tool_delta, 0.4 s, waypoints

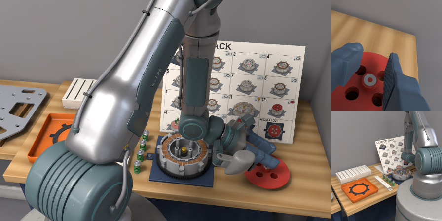R 287 679 600, 87 48 -12, -14 0 -99, 33. Camera 754, 0 64 77, 100 0 0

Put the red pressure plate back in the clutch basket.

R475497513500500500500
